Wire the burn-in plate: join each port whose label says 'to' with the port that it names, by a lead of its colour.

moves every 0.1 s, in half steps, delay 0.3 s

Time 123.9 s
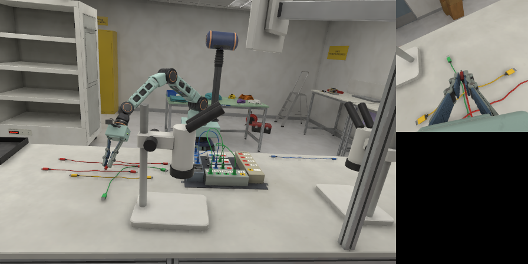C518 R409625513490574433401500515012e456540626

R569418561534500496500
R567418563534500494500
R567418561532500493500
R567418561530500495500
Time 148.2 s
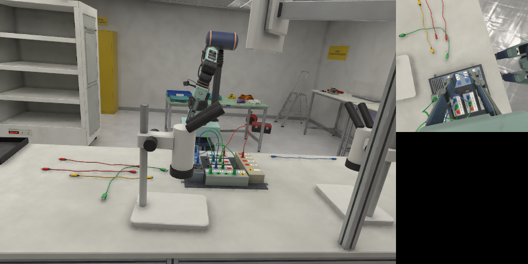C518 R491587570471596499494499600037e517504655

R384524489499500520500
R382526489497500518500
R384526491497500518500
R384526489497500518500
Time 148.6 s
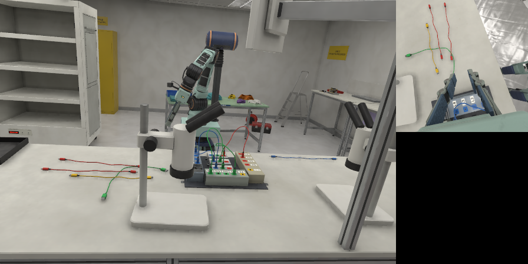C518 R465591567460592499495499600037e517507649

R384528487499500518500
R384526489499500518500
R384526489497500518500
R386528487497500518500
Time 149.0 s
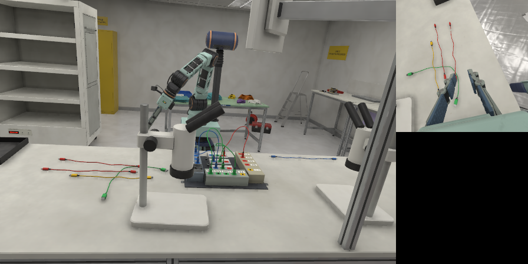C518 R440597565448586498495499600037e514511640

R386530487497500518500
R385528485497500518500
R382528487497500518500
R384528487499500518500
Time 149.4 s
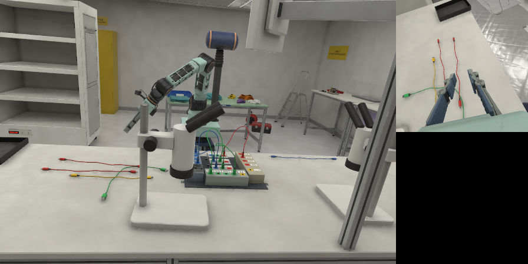C518 R414603563438578499496499600037e509519628

R386528487499498518500
R386530487497498516500
R384532487497500512500
R385534485498500510500
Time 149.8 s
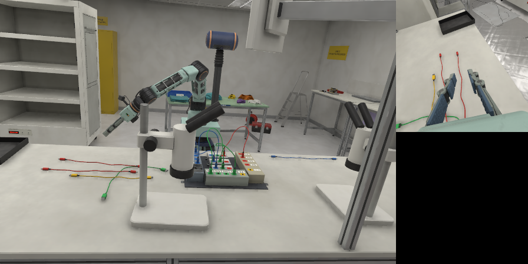C518 R389609560429570499498499600037e499530616

R385538485498498508500
R389542485498498506500
R410546490498498504500
R436550491
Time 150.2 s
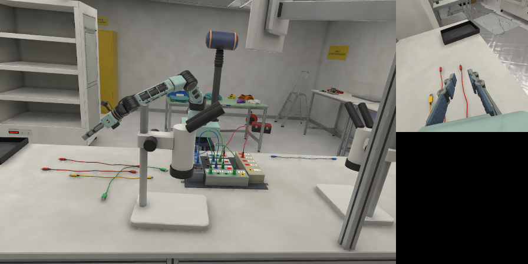C518 R363615558422563500499499600037e484545609

R468532493
hold
hold
hold
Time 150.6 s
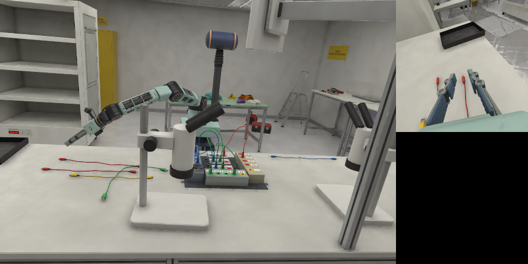C518 R343624556421561499498499600037e466561608

hold
hold
hold
R500500498
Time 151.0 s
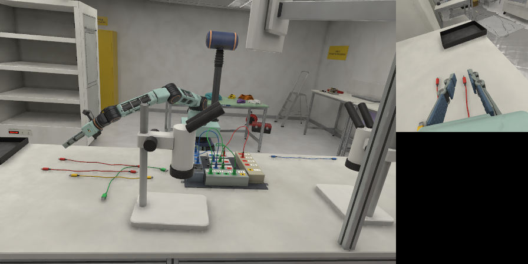C518 R342626556420560498498500600037e465562608

hold
R500500498
hold
hold
R496516500500500500497
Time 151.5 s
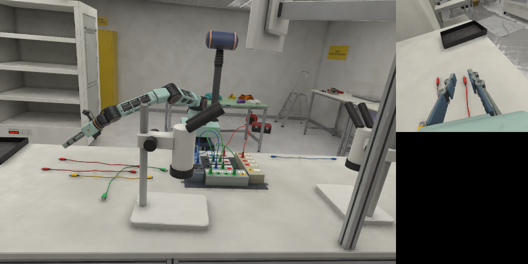C518 R342626556420560498498500600037e465562608

R492532500500502500500
R488548499500504500500
R486552497500504500500
R486556497500504500500
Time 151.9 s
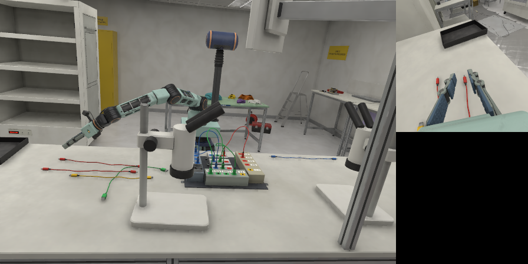C518 R342628555420561498498500600033e465563608

R484554497
R484546497
R488538499
R494524500
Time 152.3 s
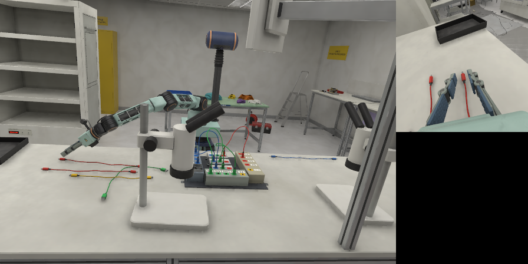C518 R338639555421561502502499600034e460574608

R498512500
hold
hold
hold
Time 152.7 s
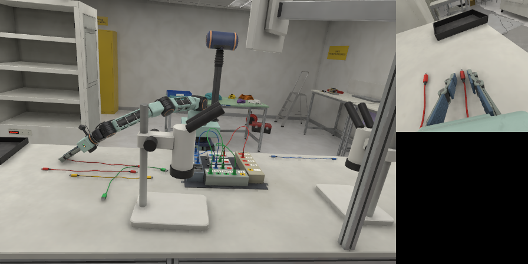C518 R336645555420560501501500600033e457582609

R498508500500502500467
hold
hold
R498508504502500498500
hold
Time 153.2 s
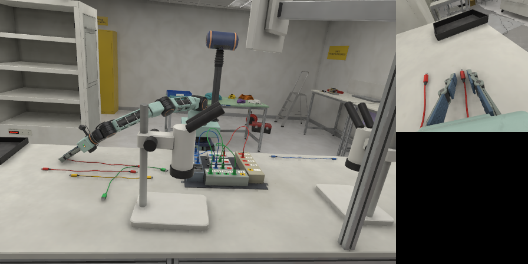C518 R336645555420560501502501600033e457582609

hold
hold
hold
R500496506500498500500
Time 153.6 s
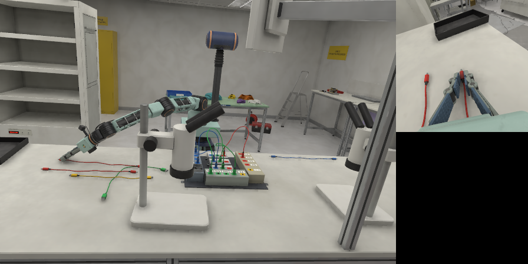C518 R336645554420560501501501600013e456582609

R504480508496494502500
R524452503
R548428500498498500500
R566418497500500496500
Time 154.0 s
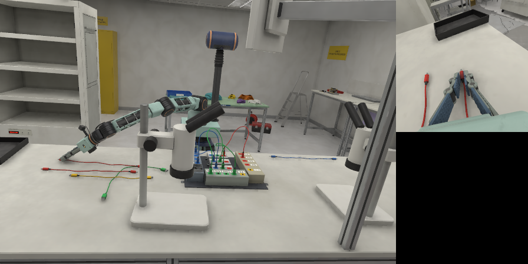C518 R336645555420560500501501600012e457581608

R578412497502502492500
R586410498502504492500
R590410496502506492500
R594408496504506492500
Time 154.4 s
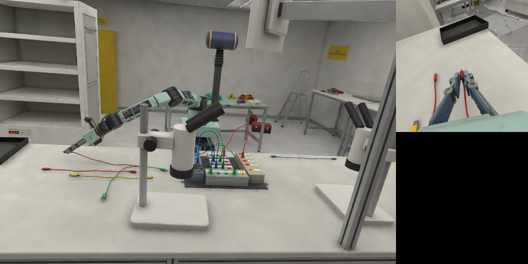C518 R345632555420560496497503600012e469564606

R594408494504504490500
R596406496504504490500
R596408496502504490500
R594408496502504492500
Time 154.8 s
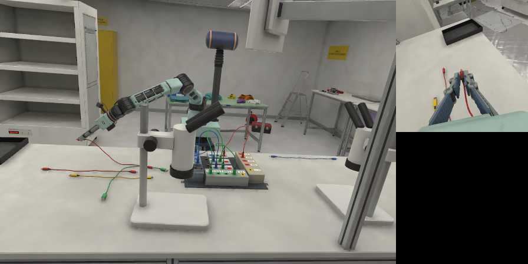C518 R365613554424564499500502600012e483546609

R594408496502502492500
R586410496502502494500e532454537
R582410496500502494500e524460535
R574410497500500494500e521470529
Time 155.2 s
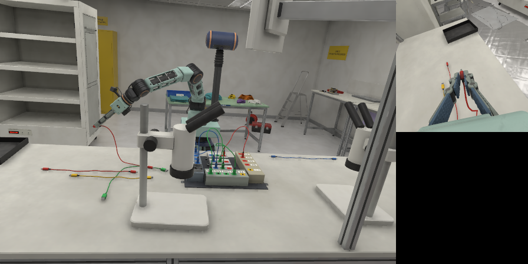C518 R383596553428569500501501600012e495532616

R568412497502498494500e519476525
R564416497502496496500
R564420495500494496500
R564426495500490496500
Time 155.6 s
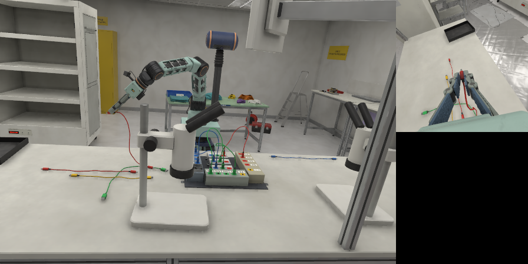C518 R403574552431572501501500600012e501523623

R562430495500484498500
R562432495500480498500
R562434497502476498500
R564434495502472500500
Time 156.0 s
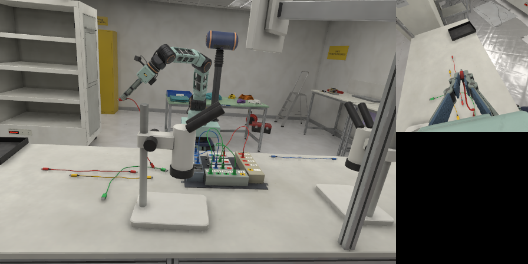C518 R417557552433574497496500600012e505517629

R568432495500468500500
R574432495500466498500
R582432496500462498500
R588436494500458500500
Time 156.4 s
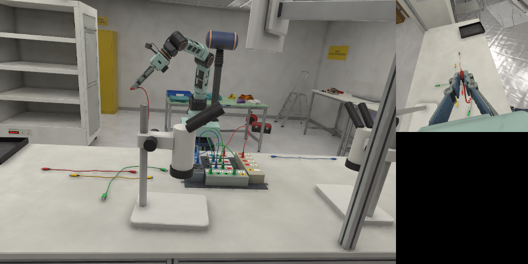C518 R431542551435575486478499597012e508511639

R596434494500456500500
R602432495500454498500
R604434497500454498500
R604436497500454498500
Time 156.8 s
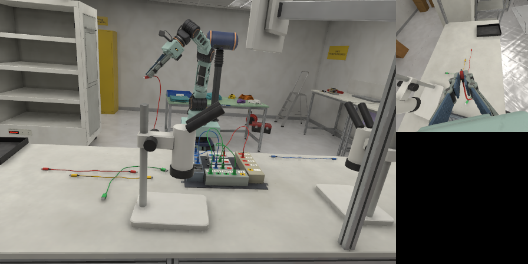C518 R448528550442575468451499587012e510505651

R606438499500454498500
R608442501500454498500
R614446503498452498500
R618454505498450498500
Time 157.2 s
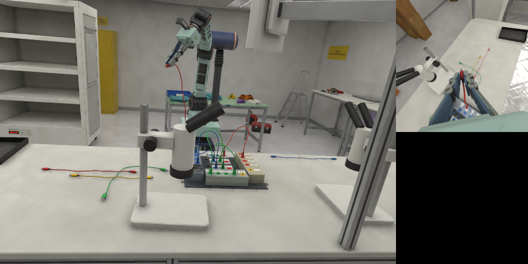C518 R471513549457575450424500565012e509502661

R618462505496450500500
R620470507496450500500
R626474512496448498500
R627482516494448498500
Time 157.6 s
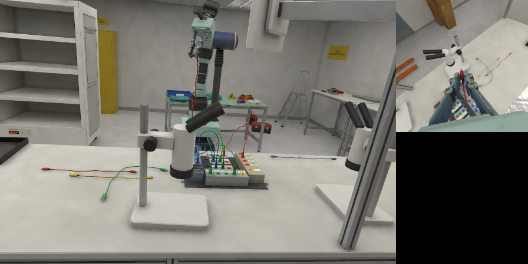C518 R496501550478574437406501534012e510501664

R627488518494446498500
R631490522494446498500
R631494522494446498500
R627500524494448498500
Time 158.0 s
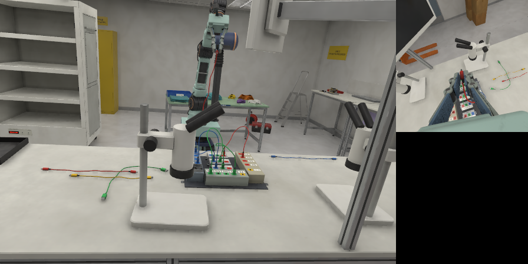C518 R522495552503572430400501496012e510500668

R625504528494448498500
R625512530494448498500
R623518532496448498500
R619526531498450500500
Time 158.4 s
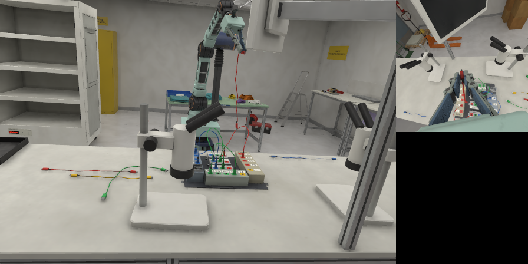C518 R551494558532568434410500457012e510500669

R613534533498450500500
R609542533498452500500
R605548535498454500500
R601554535496456500500
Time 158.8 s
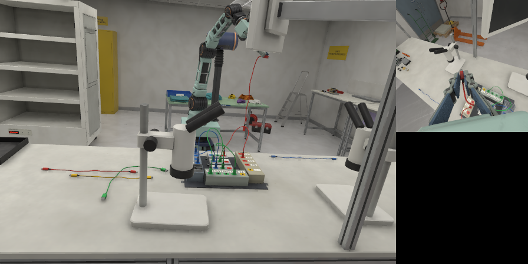C518 R578497565554566449433499426012e513500667

R597562534496458498500
R594568536494460496500e523508487
R589570534494464494500
R586570536492466494500
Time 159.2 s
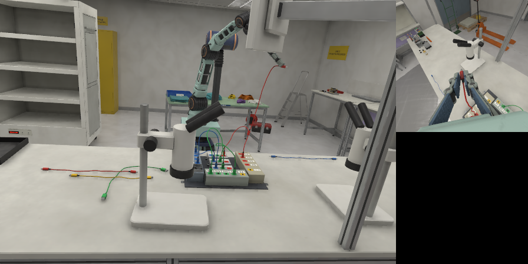C518 R601507572569566469462496408012e517502662

R584568536490466492500
R586564538488468489500
R580554536488470489500
R547530522492482494500
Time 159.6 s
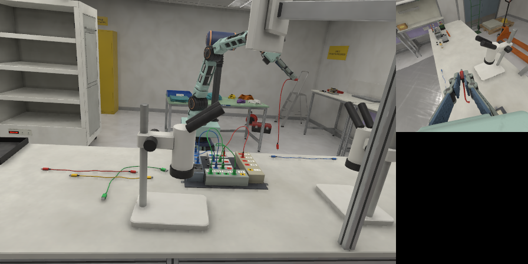C518 R619521579576563486487493401012e522504658

R514510509498494498500
R498498502
hold
hold
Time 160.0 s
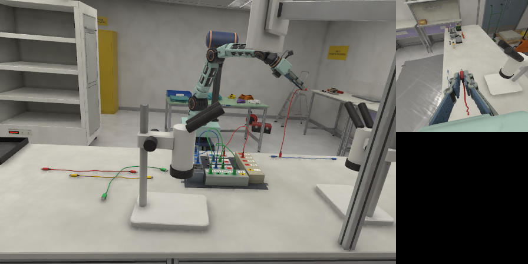C518 R637534587582557499510485402012e525506654

R533524521492486496500
R566544543484474491500
R574548543480470491500
R556538537478468491500
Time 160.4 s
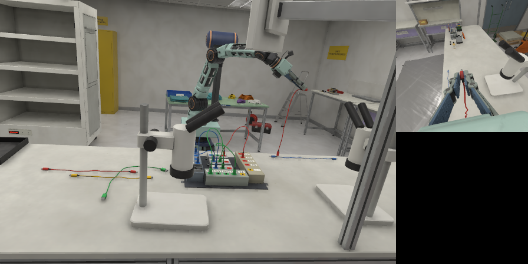C518 R637534587583556500510485402012e526506654

R539528530476466493500
R529526525476464495500
R517524523476462499500
R505522518474458503500
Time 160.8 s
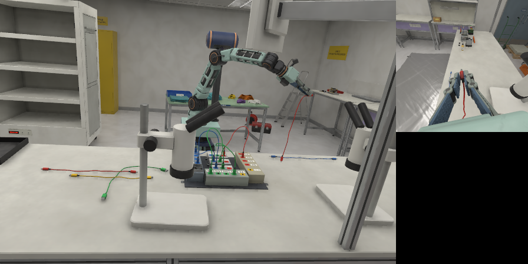C518 R650543596585552511529471409012e530510650

R491520512474460505500e529528471
R484524507476462507500e527526477
R472526503476464507500
R464528496476466509500
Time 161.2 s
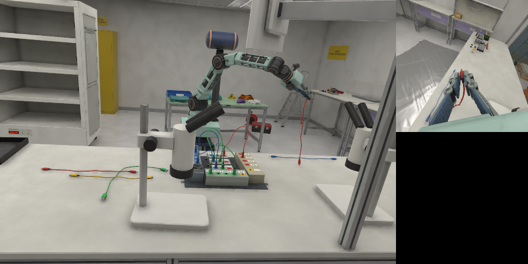C518 R654547600581554523550456425012e535515642

R458528492477468511500
R456530492479470511500
R454530490479474511500
R456530488479480511500
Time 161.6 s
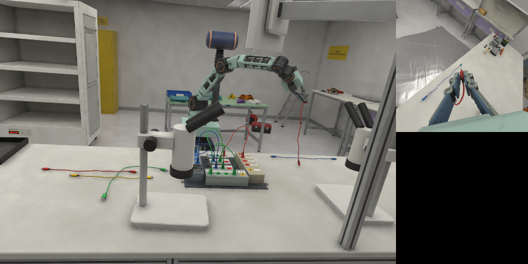C518 R649553601569564534572447455012e540520638

R457528486479484511500
R455528484480488509500
R453526482482494509500
R451522478480500509500
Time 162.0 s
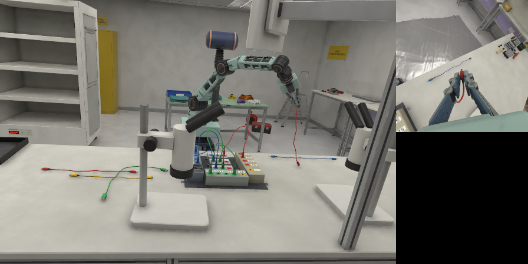C518 R639559598557575535582448478012e540522636

R451522476479502511500
R447522476479502513500
R443520471479504515500
R439518469477506515500
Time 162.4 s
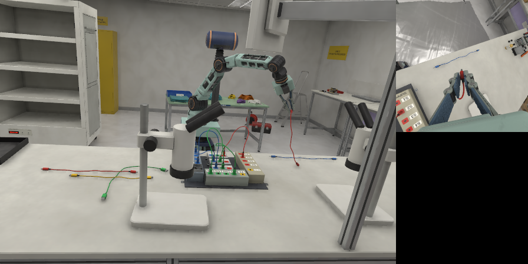C518 R631565595550582528586451489012e536517640

R437516467477508517500
R436516463477510519500
R434516461479510521500
R430516459479512521500
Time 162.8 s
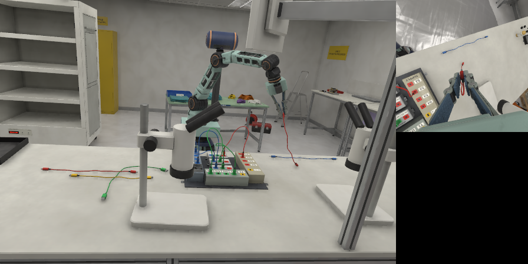C518 R617570588542590511591459495012e531512646

R432516459479512521500
R430516459481512523500
R430516459481514525500
R430516457479514523500
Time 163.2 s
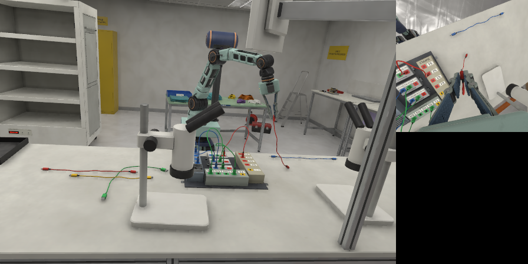C518 R603574580529596493595471493012e528508652

R430518459479512521500
R430518459479512519500
R432522459477512517500
R436528463477510517500
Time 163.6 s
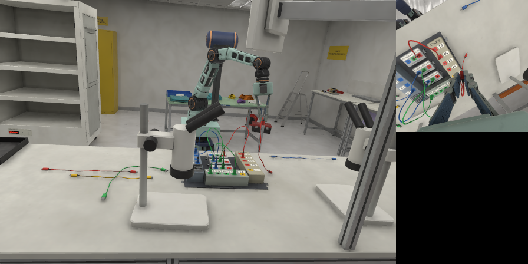C518 R589577572513597479598484488012e527506655

R439534467479508515500
R447540470481508513500
R451544474482506509500e508500508
R455548476482504507500
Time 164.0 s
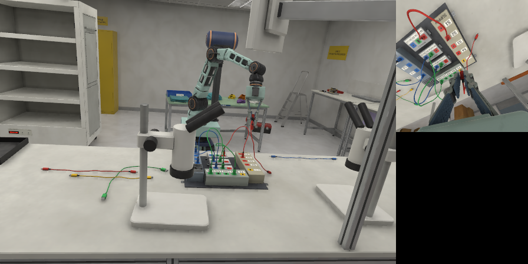C518 R572582562496592461598496480012e525505658

R459554480482502505500
R465560484484498505500
R474572491490494504500
R482582497496490502500
